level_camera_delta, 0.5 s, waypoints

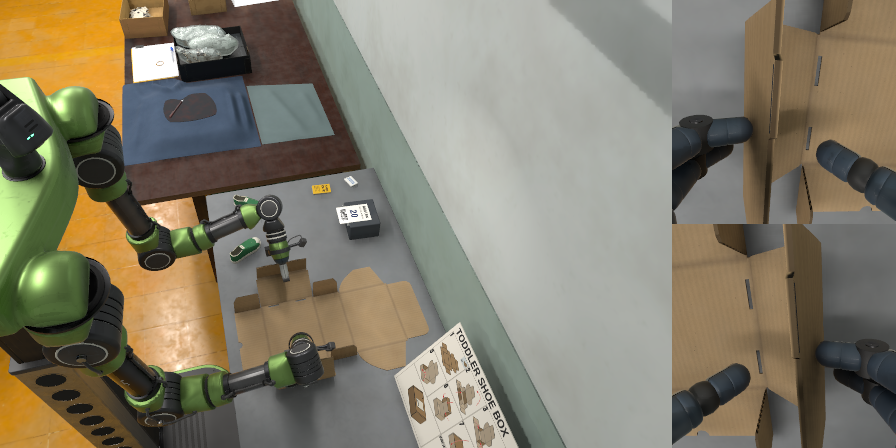R -49 1335 590, 5 99 9, 25 8 -96, 47, tips 0 -30 130, 12 27 131, -12 42 143. L -128 1335 897, 9 99 -6, 24 -8 -97, 47, tips 0 29 130, 12 -27 131, -12 -43 146. Base. Camera 1444, 2 77 64, 100 -3 0

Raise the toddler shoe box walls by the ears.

R540445511504499500487t500508499i500493500m500499499 L457444489504500467483t500493500i500507500m500507491 B500500500
